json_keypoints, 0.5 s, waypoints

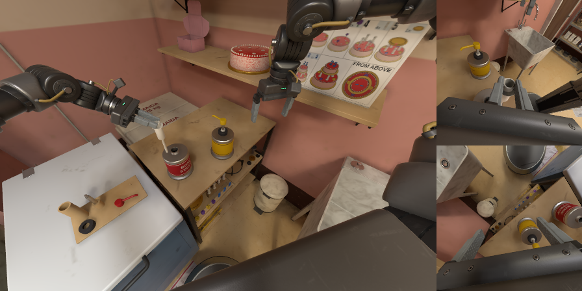R 481 -313 414, 0 0 -100, 0 100 0, 110. L 608 78 376, -22 -82 -52, -97 25 1, 22. Camera 127 -22 707, 66 -20 -73, -29 -96 0
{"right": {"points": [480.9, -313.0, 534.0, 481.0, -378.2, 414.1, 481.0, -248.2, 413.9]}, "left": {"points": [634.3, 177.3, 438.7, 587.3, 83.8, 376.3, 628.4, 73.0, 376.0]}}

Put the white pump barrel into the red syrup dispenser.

{"right": {"points": [481.0, -314.6, 533.6, 480.9, -379.6, 413.6, 481.0, -249.6, 413.6]}, "left": {"points": [680.3, 150.7, 422.0, 637.4, 56.5, 358.7, 672.1, 47.5, 358.7]}}
